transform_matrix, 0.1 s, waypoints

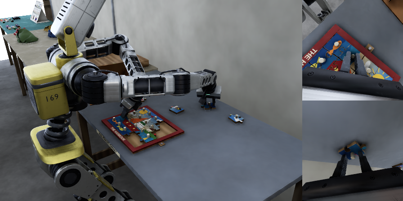R 671 -113 826, 38 32 -87, -64 76 0, 32. L 261 29 831, -25 46 -85, 88 47 0, 12. Base. Camera -244 -1065 1486, 46 77 -44, 85 -53 -4
right matrix: -0.662 -0.644 0.383 0.671 -0.558 0.765 0.322 -0.113 -0.501 -0.001 -0.866 0.826; gripper: 0.032
left matrix: -0.397 0.884 -0.246 0.261 0.754 0.467 0.461 0.029 0.523 -0.003 -0.852 0.831; gripper: 0.012
base: 0.000 0.000 0.000

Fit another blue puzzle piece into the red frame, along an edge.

right matrix: -0.632 -0.683 0.366 0.671 -0.592 0.730 0.342 -0.113 -0.501 -0.001 -0.866 0.834; gripper: 0.007
left matrix: -0.397 0.885 -0.245 0.261 0.755 0.466 0.461 0.029 0.522 -0.002 -0.853 0.839; gripper: 0.028
base: -0.001 0.000 0.000
